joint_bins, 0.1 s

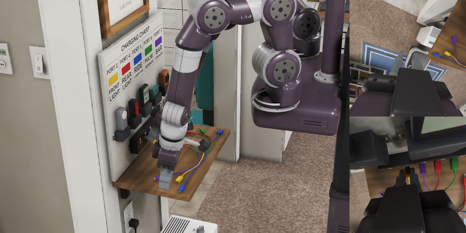R joints -35 43 56 57 78 -18 -47, 526 41 80, 52 0 -86, 1 -100 0, 16. L joints 34 5 73 88 53 6 -77, 350 348 130, 17 2 -98, 17 -99 1, 27. Torso joints 908. Base. Camera -161 1501 983, 34 -82 -46, -93 -36 -4

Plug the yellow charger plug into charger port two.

129 130 125 128 129 129 126 1 128 128 128 128 128 128 128 72 128 128 128 128
